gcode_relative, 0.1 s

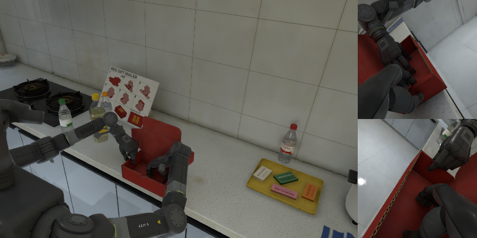R 582 -122 818, 0 1 -100, 8 100 1, 66, tips 18 7 124, 21 89 125, 4 88 126, -12 90 122, -28 92 108. L 575 31 851, -1 -6 -100, 5 100 -7, 0, tips 17 -45 122, 17 -66 124, 7 -46 62, -10 -43 56, -22 -42 51. Base. Camera -220 -642 1702, 76 40 -51, 49 -87 4

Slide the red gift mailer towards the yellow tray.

T1 G91 G1 X8.6 Y-6.3 Z0.0 A0.0 B0.0 C0.0 S67.6
T2 G91 G1 X9.0 Y-6.1 Z0.0 A-0.1 B0.5 C-0.3 S0.0
